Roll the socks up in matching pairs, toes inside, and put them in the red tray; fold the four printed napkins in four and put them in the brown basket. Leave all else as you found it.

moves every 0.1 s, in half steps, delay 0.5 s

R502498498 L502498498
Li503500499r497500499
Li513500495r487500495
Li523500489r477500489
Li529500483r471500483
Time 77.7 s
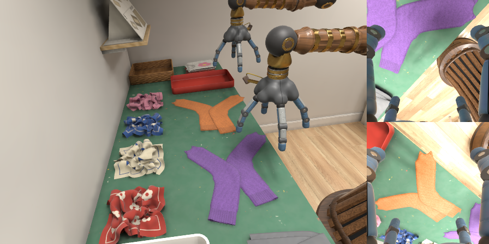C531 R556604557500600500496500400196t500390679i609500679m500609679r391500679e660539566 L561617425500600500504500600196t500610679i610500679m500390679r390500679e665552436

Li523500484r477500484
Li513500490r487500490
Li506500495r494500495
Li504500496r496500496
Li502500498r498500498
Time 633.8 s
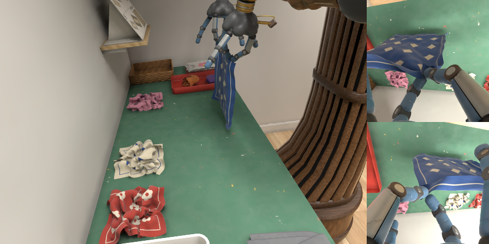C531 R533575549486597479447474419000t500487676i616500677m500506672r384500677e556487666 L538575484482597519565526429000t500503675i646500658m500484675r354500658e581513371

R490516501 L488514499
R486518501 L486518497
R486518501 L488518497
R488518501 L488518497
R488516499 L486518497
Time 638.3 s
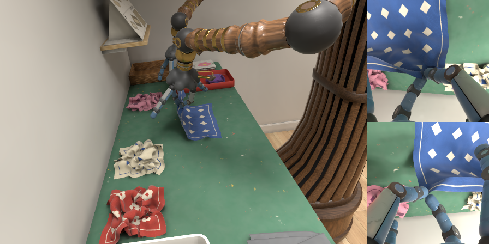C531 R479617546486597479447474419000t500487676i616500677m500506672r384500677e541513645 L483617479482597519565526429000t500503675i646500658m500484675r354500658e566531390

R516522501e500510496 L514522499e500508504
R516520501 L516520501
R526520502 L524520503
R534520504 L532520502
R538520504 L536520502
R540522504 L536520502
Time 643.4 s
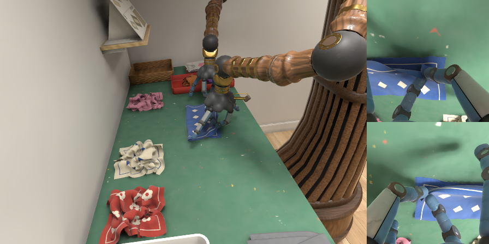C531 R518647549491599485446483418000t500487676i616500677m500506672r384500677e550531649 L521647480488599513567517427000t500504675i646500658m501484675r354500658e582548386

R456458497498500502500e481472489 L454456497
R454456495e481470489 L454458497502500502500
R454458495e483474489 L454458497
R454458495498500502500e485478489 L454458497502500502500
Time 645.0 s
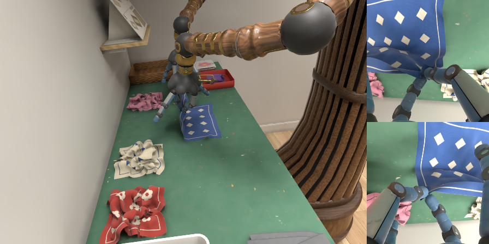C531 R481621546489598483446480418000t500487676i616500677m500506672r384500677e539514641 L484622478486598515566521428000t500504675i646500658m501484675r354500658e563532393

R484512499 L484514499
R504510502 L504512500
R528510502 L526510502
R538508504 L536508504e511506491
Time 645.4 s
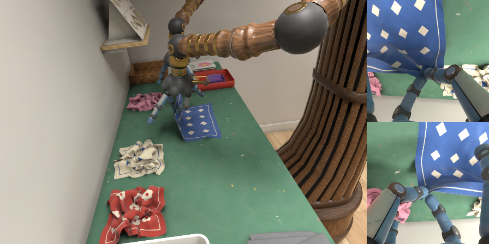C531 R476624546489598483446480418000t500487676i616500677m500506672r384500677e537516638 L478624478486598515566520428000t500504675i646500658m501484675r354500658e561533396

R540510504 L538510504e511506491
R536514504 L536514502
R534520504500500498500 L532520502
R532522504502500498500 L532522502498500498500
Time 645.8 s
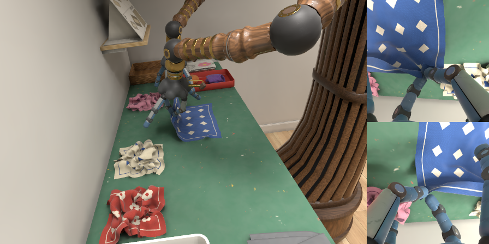C531 R474627545489598483446480418000t500487676i616500677m500506672r384500677e538518638 L477627478486598515566520428000t500504675i646500658m501484675r354500658e562534396

R532522502e502510498 L534522502
R532520502502500498500e502508498 L534520502498500498500
R534520504e504512500 L532520502
R534520504 L534520502500500498500
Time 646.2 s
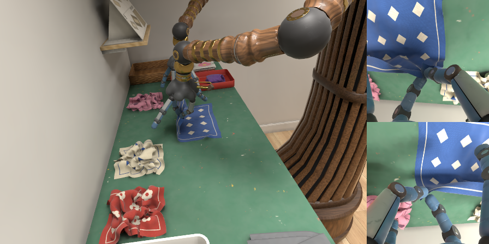C531 R483630546488598483446479418000t500487676i616500677m500506672r384500677e540520641 L485630478486598515566521428000t500504675i646500658m501484675r354500658e565536394

R532520502502500500500 L534520502498500498500
R534522502 L532522502498500498500
R534522504502500498500 L532522502e504508502
R528518504502500498500 L528518502498500498500
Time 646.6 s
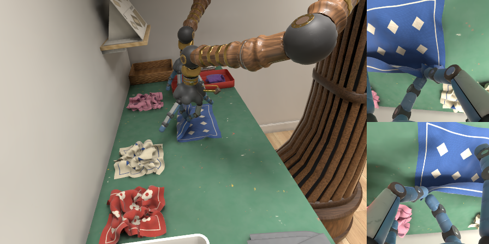C531 R489635547490598484446481418000t500487676i616500677m500506672r384500677e541522642 L491635478487598514566519428000t500504675i646500658m501484675r354500658e568539393

R522516503 L524514501
R522516503502500498500 L522514503498500498500
R524514503504500498500 L522516501498500498500
R522514501 L522516501498500498500
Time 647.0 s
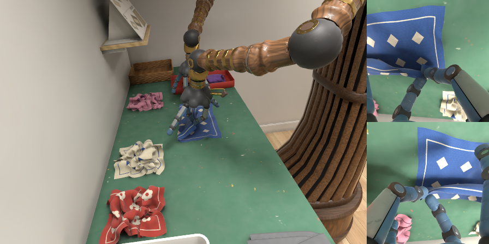C531 R497640547490598485446482418000t500487676i616500677m500506672r384500677e543525643 L498640479488598513566518427000t500504675i646500658m501484675r354500658e571542392

R522514501502500500500e498506492 L522514501498500498500
R522514503502500498500 L522514503498500498500
R522514503504500498500 L522516503498500498500
R522516503 L522516501498500498500
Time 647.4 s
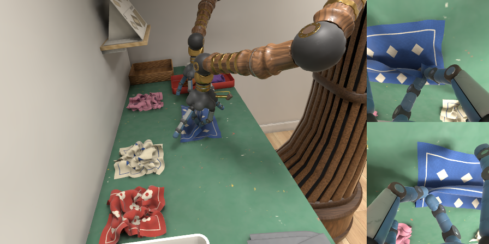C531 R501644548492599487445484418000t500487676i616500677m500506672r384500677e544527643 L503644479489599512567516427000t500504675i646500658m501484675r354500658e572544392

R522516503502500500500 L520514501498500498500
R520512503502500498500 L518510501498500498500
R518508501504498498500 L516508501498500496500
R516506501 L516506501
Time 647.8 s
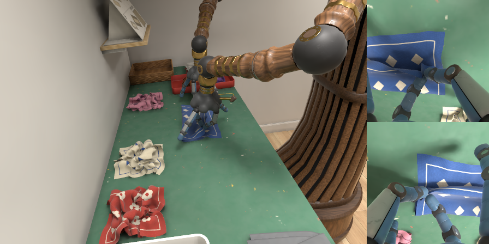C531 R506647548493599489445486417000t500487676i616500677m500506672r384500677e544529642 L508648479490599510567514427000t500504675i646500658m501484675r354500658e573546392

R516506501502500498500 L516506501496500498500
R516506503 L516506501496500498500
R514504503504500498500 L514506501498500498500
R508502502
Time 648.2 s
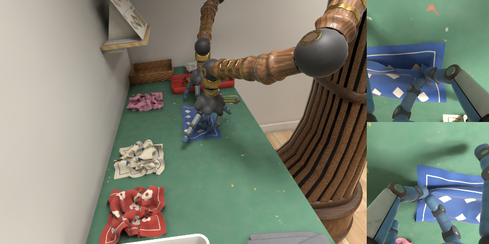C531 R510651549494599490445489417000t500487676i616500677m500506672r384500677e545531642 L512651480492599509567512427000t500504675i646500658m501484675r354500658e574547392

L504500500
hold
hold
hold
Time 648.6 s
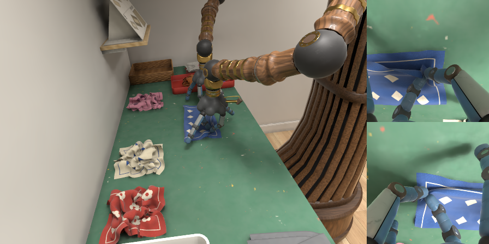C531 R514652549495600492445491417000t500487676i616500677m500506672r384500677e545532641 L515652480494600507567509426000t500504675i646500658m501484675r354500658e574548393

hold
hold
hold
hold
hold
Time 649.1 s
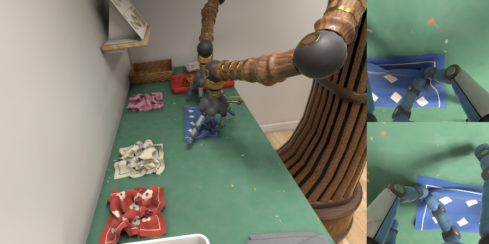C531 R514653549496600493445492417000t500487676i616500677m500506672r384500677e545532641 L516653480494600506567509426000t500504675i646500658m501484675r354500658e574548393

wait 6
Rm500485490
hold
hold
hold
hold
R504502502498500502500 L504502500502500502500
R508504502494500504500 L508504500504500504500
R508506503494500504500 L510506499504500506500
R508506503494500504500 L510506499504500506500
hold
hold
hold
hold
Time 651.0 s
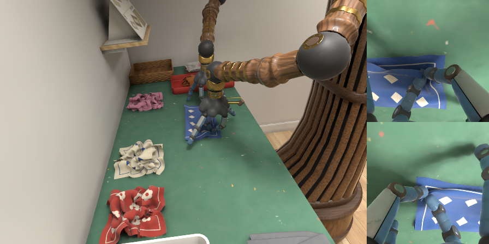C531 R515654549493599490446488417000t500487676i616500677m500506672r384500677e547533643 L517654480492599509567512427000t500504675i646500658m501484675r354500658e577549391

hold
hold
R504498506t500512492i502500499m500488492r497500498 L504498498t500522504m499493504
R506498508498500502500t500501497i514500493m500502499r486500492 L506498496502500502500t500528503m498485505
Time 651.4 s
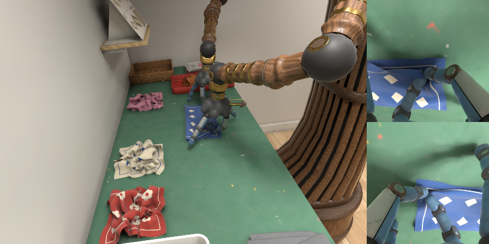C531 R515654549492599489446486417000t500487676i616500677m500506672r384500677e548534644 L517654480491599510567514427000t500504675i646500658m501484675r354500658e578550391

R506496508t500488501i524500486m500518505r483500491 L508496494t500530503m499482505
R508496507498500500500t500484503i522500486m500524507r478500486e502494508 L510496493502500502500t500514501m500490501
R506496508498500500500t500484504i517500487m500521507r482500487e502494508 L508498494t500507502m500497500
R506496508498500502500t500493502r487500490e504498508 L508498494502500502500t500502502
R506498508498500502500m500504501 L508498494m500501500
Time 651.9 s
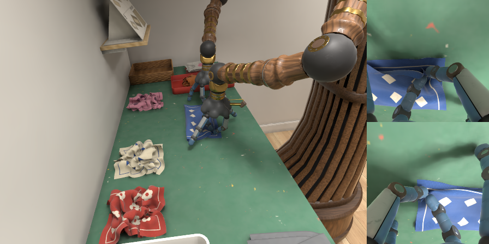C531 R515654550492599488446486417000t500487676i620500675m500506672r380500675e549534645 L517654479490599511567515427022t500520677i646500658m500479678r354500658e579550390

R506498508 L508498494t500501502
R506496508498500500500 L508498494e502494494
R506494508 L510496493e502492494
R506486506 L508486496t500501501e502492492
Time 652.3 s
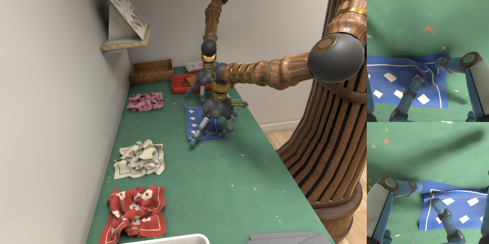C531 R517653552491599487446484417039t500470679i644500659m500529679r357500660e550533648 L519654478489599512566516427044t500532678i646500658m500469679r354500658e582550388

R504476504 L504476498e500490492
R502472504 L502472498t500498499e498486492
R504472502 L504472498t500498499e498486492
R504474502 L504472498500500500500t500498499e498488492
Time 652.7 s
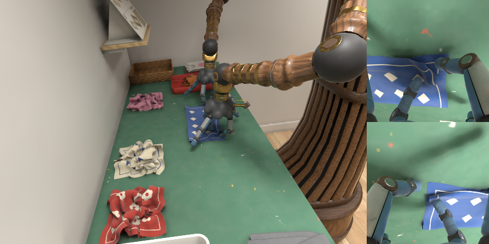C531 R518653553491599486446483418040t500470679i646500658m500530679r354500658e552533650 L520653476489599512567517427042t500532679i646500658m500470679r354500658e583548386

R502474502 L504474498e498488492
R502484502 L504484500e496492498
hold
R502500500
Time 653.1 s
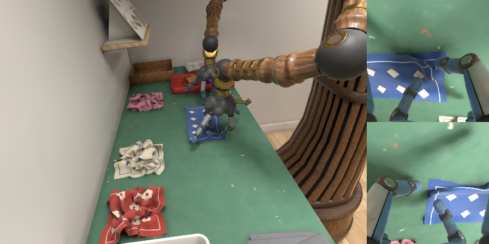C531 R518647554491598485446483418040t500470679i646500658m500530679r354500658e552529652 L521648476488599512566517427042t500531679i646500658m500470679r354500658e583546384

R502498500
R502496498500498500500t500497500m500503500 L502496498
R499494484502492500500t500492500m500508500 L509484477500496500500
R494490468504484500500t500488500m500512500 L517472455500494500500
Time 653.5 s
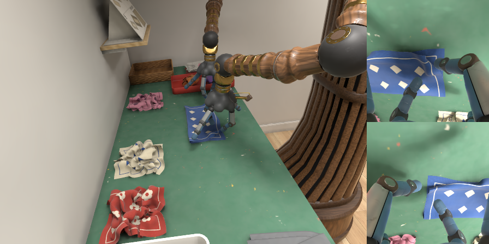C531 R518644554491599486446483418040t500470679i646500658m500530679r354500658e552527653 L521644475488599512566517427041t500530679i646500658m500470679r354500658e583544383

R492488460504480498500 L521466443500492500500
R494488460504480498500 L520466441500492500500
R494488462506480500500 L519466443500492500500
R494488462504480500500e461482450 L519466447500492500500e536468466
R494488462504480498500e465482452 L519466447500492500500e536466466
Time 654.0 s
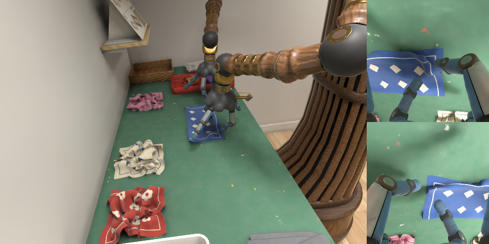C531 R518644552492599486450484415050t500465679i646500658m500534679r354500658e548526650 L522642472488599512568517429041t500530679i646500658m500470679r354500658e587542379

R492490462504480498500e467488450 L519468445500494500500e538468470
R487498455504478498500 L512470443500496498500e534468472
R485506445506478500500 L504474440e529466476
R484510439508478500500 L500476440500500500500e527464478
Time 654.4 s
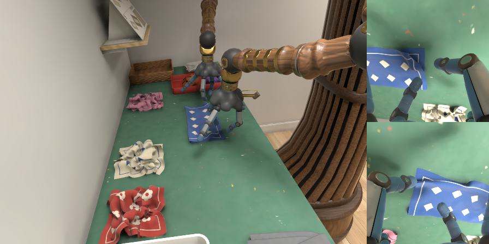C531 R516641543495599489463488408065t500458679i646500658m500542679r354500658e540522640 L526635459487598512572517433041t500530679i646500658m500470679r354500658e597536370

R484510439506478500500 L500478440
R482508439506478500500 L502476440
R482508441506478502500 L502474440
R484510441506478502500 L500474440
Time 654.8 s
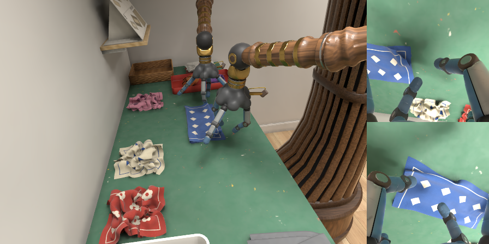C531 R513640534498600491479491403065t500458679i646500658m500542679r354500658e533521627 L528628447487598511575517436041t500530679i646500658m500470679r354500658e605528363

R485510445506478502500e487508419 L501478444
R492516464e493506444 L502486466
R497520488500496500500
R502524500
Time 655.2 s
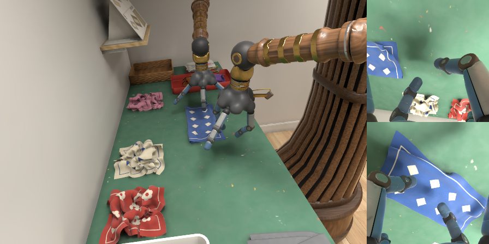C531 R509643520500600497496497400065t500458679i646500658m500542679r354500658e527522609 L528623433487598511575518436041t500530679i646500658m500470679r354500658e613521359

R502524500
R504524498
R502522498
R502516500
